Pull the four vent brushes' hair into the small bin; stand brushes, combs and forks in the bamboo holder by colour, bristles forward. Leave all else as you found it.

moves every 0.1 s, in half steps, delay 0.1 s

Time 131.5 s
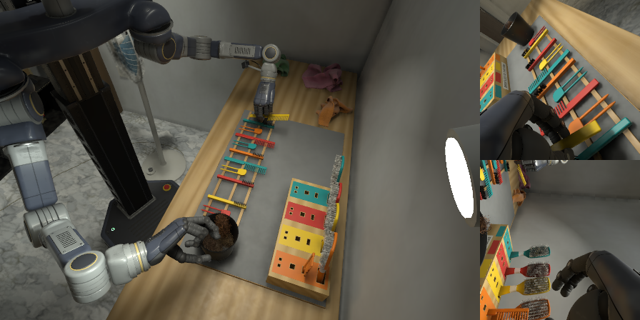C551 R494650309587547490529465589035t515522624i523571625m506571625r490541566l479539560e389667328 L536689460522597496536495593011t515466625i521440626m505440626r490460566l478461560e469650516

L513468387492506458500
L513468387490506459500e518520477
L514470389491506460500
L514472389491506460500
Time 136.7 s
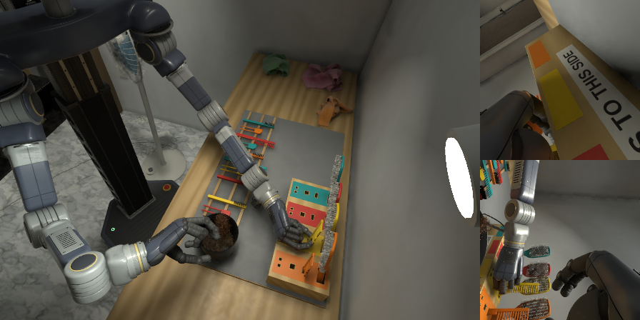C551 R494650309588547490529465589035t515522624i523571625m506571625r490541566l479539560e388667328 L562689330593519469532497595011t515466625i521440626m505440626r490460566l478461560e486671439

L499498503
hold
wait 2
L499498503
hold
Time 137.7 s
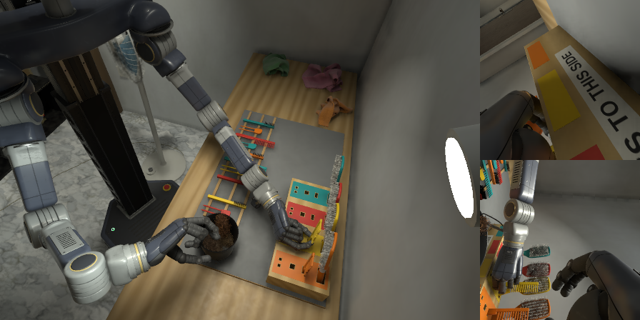C551 R494650309588547490529465589035t515522624i523571625m506571625r490541566l479539560e388667328 L561689331593519469532497595013t515467625i521439626m504439626r490460566l478461560e486672440

L477488512499500503500t500501499i500499499m501499499
L466478536501500509500t500502500i500498500m500497500
L461474565505498516500t500505500i500496500m500496500
L461472591508498528500i501496500
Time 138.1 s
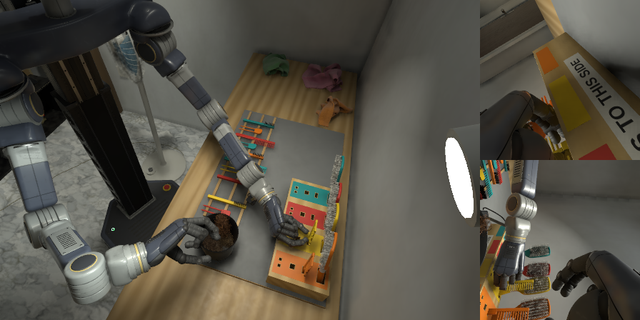C551 R494650308588547490529465589035t515522624i523571625m506571625r490541566l479539560e388667328 L556686336592523469532498595016t515468625i521437626m505437625r490460566l478461560e487672451

L464472611512500537500i502498500m501498500
L466476621514500541500m501499500
L466476621512500542500
L467476619512500542500i501500500
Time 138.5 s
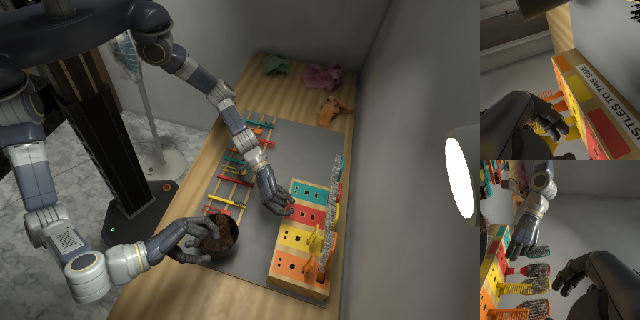C551 R494650309588547490529465589035t515522624i523571625m506571625r490541566l479539560e388667328 L547682361583549473532499595023t515472625i523435626m506434626r490460566l478461560e494664475

L469476619514500541500m501500500
L469480619515500542500
L468486620514498544500
L469494619515498545500
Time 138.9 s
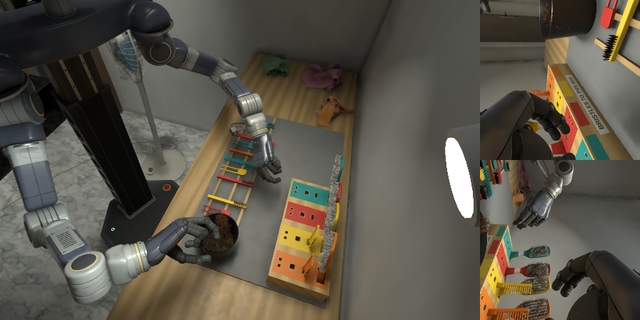C551 R494650309588547490529465589035t515522624i523571625m506571625r490541566l479539560e389667328 L540678387563575479533499595023t515472625i524435626m507434626r490460566l478461560e492654495

L472504620514500548500
L472510620515500550500
L474516619515498550500
L474518619515498550500
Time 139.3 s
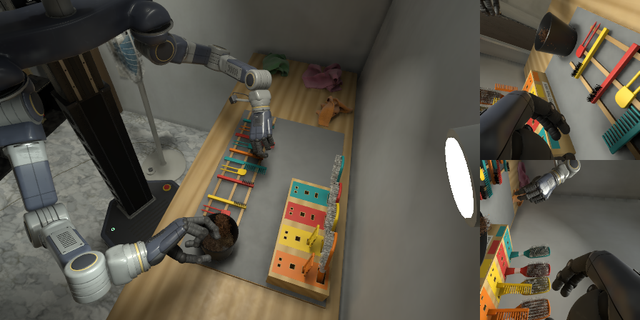C551 R494650309588547490529465589035t515522624i523571625m506571625r490541566l479539560e389667328 L532681414532594488532501595023t515472625i524435626m507434626r490460566l478461560e484650507

L474518619515500550500
L473518617515500550500e487474525
L476524610516500547500e492474521
L482542580513500535500
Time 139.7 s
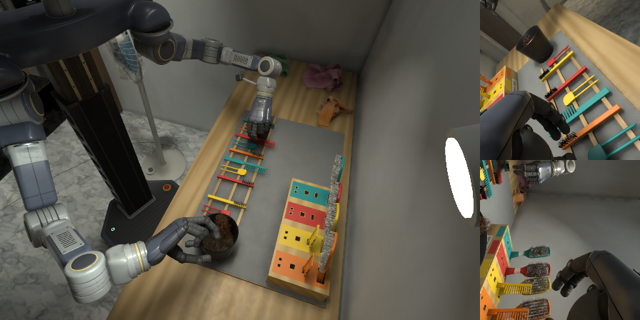C551 R494650309588547490529465589035t515522624i523571625m506571625r490541566l479539560e389667328 L524686440496600498531503595023t515472625i524435626m507434626r490460566l478461560e479646513

L490556547507498519500
L496538519504498510500
L497512507
L498500501
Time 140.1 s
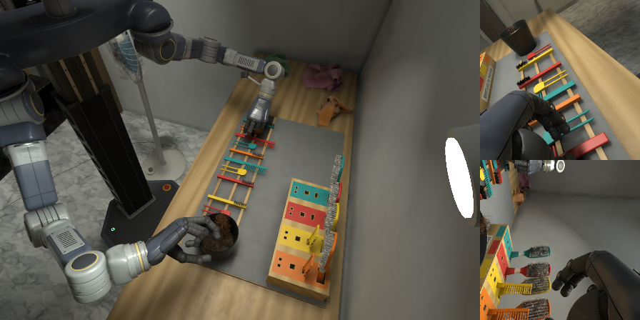C551 R494650309587547490529465589035t515522624i523571625m506571625r490541566l479539560e389667328 L522695449482598503530503595023t515472625i524435626m507434626r490460566l478461560e478648512

hold
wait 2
L499498498
hold
hold
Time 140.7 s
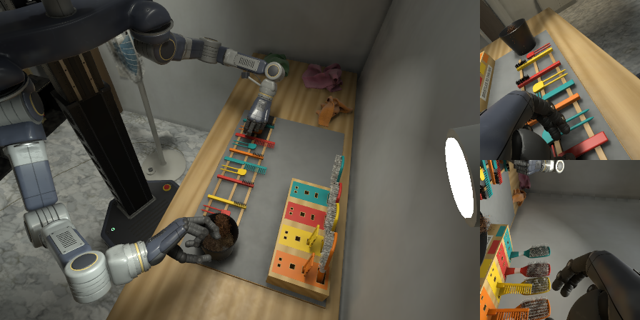C551 R494650309587547490529465589035t515522624i523571625m506571625r490541566l479539560e389667328 L522695449482598503530503595023t515472625i524435626m507434626r490460566l478461560e478648512

hold
L497516499499502498500
L496532498
L494534499
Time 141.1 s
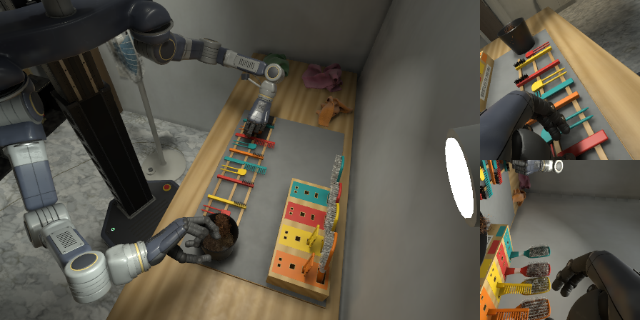C551 R494650309587547490529465589035t515522624i523571625m506571625r490541566l479539560e389667328 L522698448483598502531503595023t515472625i524435626m507434626r490460566l478461560e478649511

L496530500502500499500e498506497
L498526501e501504497
L497522499e500506496
L496512500
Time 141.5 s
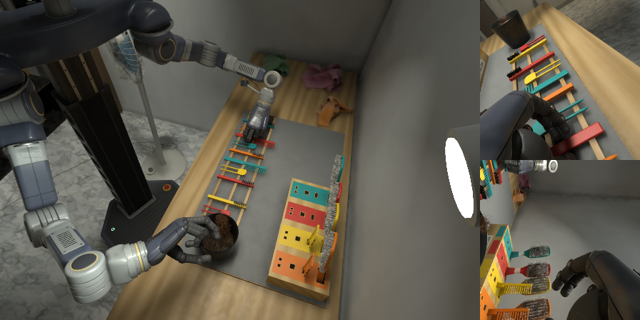C551 R494650309587547490529465589035t515522624i523571625m506571625r490541566l479539560e389667328 L521705448483598503531502595023t515472625i524435626m507434626r490460566l478461560e477651511

L498502501
hold
hold
Lt501491500i497506500m497506500
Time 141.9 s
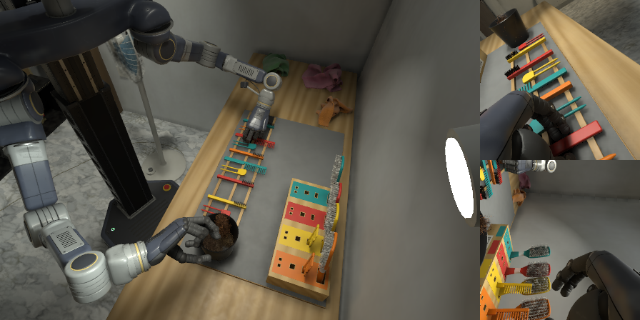C551 R494650309587547490529465589035t515522624i523571625m506571625r490541566l479539560e389667328 L522705449483598503531502595023t515472625i524435626m507434626r490460566l478461560e477651510

hold
hold
Lt500495499i499503499m500503499
Lt500492498i500505498m500504498
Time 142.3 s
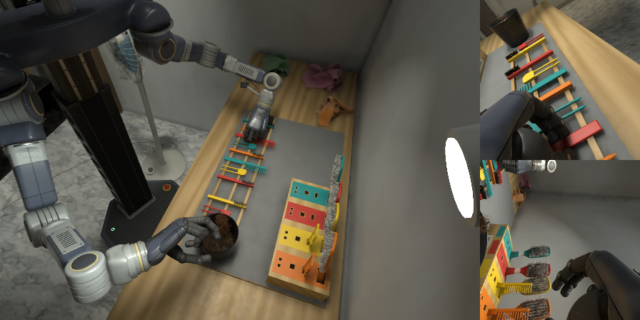C551 R494650309587547490529465589035t515522624i523571625m506571625r490541566l479539560e389667328 L522705448483598503531502595013t516467625i521439626m504439626r490460566l478461560e477651510

Lt500489497i500507498m501506498
Lt500487496i500508497m501506497
Lt500485495i500509497m501507497
Lt500482494i500510497
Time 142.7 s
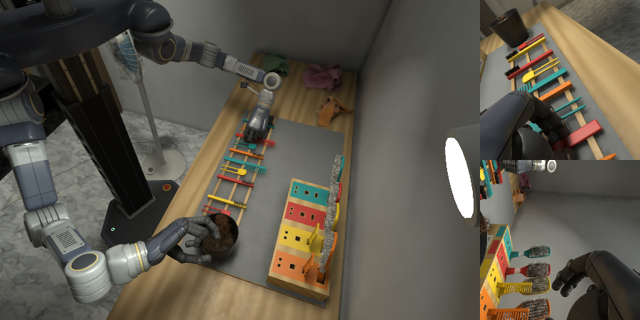C551 R494650309587547490529465589035t515522624i523571625m506571625r490541566l479539560e389667328 L522705449483598503531502595011t515466625i521440625m505440625r490460566l478461560e477651510

hold
hold
L496474500498502489500
L495450496496502479500
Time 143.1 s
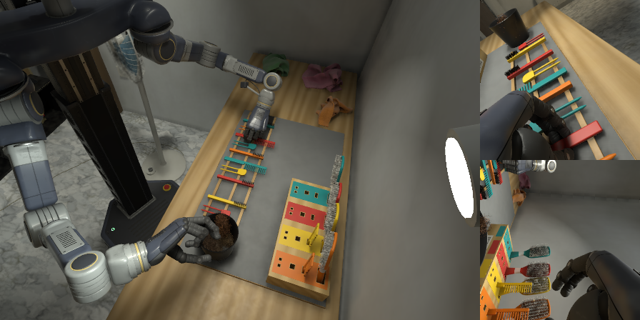C551 R494650309587547490529465589035t515522624i523571625m506571625r490541566l479539560e389667328 L522703448486599503532502595011t515466625i522440626m505440625r490460566l478461560e476651511

L504440476494504468500
L513442454493506459500
L524448430491506453500e508498497
L532456416490506452500e519502488
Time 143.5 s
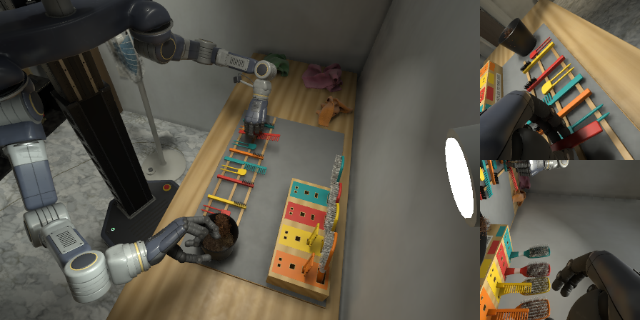C551 R494650309588547490529465589035t515522624i523571625m506571625r490541566l479539560e389667328 L526691439516599498535497594011t515466625i522440626m505440625r490460566l478461560e474650513

L534460412490506452500e526506481
L531462411490508452500e527510476
L531462411489508450500e528512470
L533464410489506450500e532512468
